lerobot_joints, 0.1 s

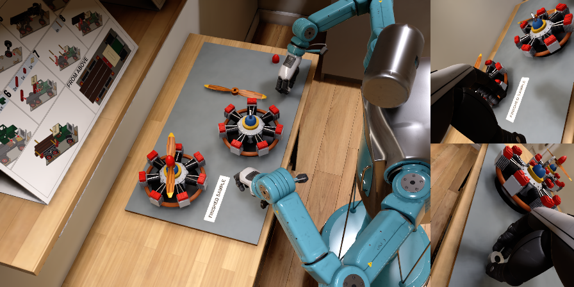R joints 110 103 -108 130 100 -49 -31, 370 -347 38, 0 0 -100, 63 77 0, 17, tips 15 29 124, 21 61 125, 4 61 125. L joints 89 54 -48 112 92 -85 4, 496 201 215, 0 1 -100, -62 78 1, 63, tips 15 -8 124, 21 -86 125, 4 -86 126. Torso joints 211. Base. Camera 491 908 1427, 8 -59 -81, -100 -3 -7
{"right_j1.pos": 109.6, "right_j2.pos": 102.7, "right_j3.pos": -108.1, "right_j4.pos": 129.7, "right_j5.pos": 99.8, "right_j6.pos": -49.2, "right_j7.pos": -30.7, "right_grip.pos": 18, "right_thumb_x.pos": 15.0, "right_thumb_y.pos": 28.8, "right_thumb_z.pos": 124.2, "right_index_x.pos": 20.9, "right_index_y.pos": 61.1, "right_index_z.pos": 125.3, "right_middle_x.pos": 4.1, "right_middle_y.pos": 61.3, "right_middle_z.pos": 125.1, "left_j1.pos": 89.0, "left_j2.pos": 54.0, "left_j3.pos": -47.7, "left_j4.pos": 112.4, "left_j5.pos": 91.5, "left_j6.pos": -85.4, "left_j7.pos": 4.5, "left_grip.pos": 65, "left_thumb_x.pos": 15.1, "left_thumb_y.pos": -7.7, "left_thumb_z.pos": 124.2, "left_index_x.pos": 21.2, "left_index_y.pos": -85.6, "left_index_z.pos": 125.3, "left_middle_x.pos": 3.8, "left_middle_y.pos": -85.5, "left_middle_z.pos": 125.5, "t1.pos": 210.6, "forward.pos": 0.0, "left.pos": 0.0, "turn_left.pos": 0.0}

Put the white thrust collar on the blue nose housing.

{"right_j1.pos": 111.5, "right_j2.pos": 96.6, "right_j3.pos": -103.0, "right_j4.pos": 131.3, "right_j5.pos": 98.7, "right_j6.pos": -52.4, "right_j7.pos": -20.2, "right_grip.pos": 2, "right_thumb_x.pos": 15.3, "right_thumb_y.pos": 33.9, "right_thumb_z.pos": 123.2, "right_index_x.pos": 21.3, "right_index_y.pos": 57.7, "right_index_z.pos": 124.3, "right_middle_x.pos": 4.2, "right_middle_y.pos": 60.1, "right_middle_z.pos": 124.5, "left_j1.pos": 89.0, "left_j2.pos": 54.0, "left_j3.pos": -47.7, "left_j4.pos": 112.3, "left_j5.pos": 91.5, "left_j6.pos": -85.4, "left_j7.pos": 4.4, "left_grip.pos": 66, "left_thumb_x.pos": 15.1, "left_thumb_y.pos": -7.4, "left_thumb_z.pos": 124.2, "left_index_x.pos": 21.2, "left_index_y.pos": -85.2, "left_index_z.pos": 125.2, "left_middle_x.pos": 3.8, "left_middle_y.pos": -85.7, "left_middle_z.pos": 125.6, "t1.pos": 210.7, "forward.pos": 0.1, "left.pos": 0.0, "turn_left.pos": 0.0}
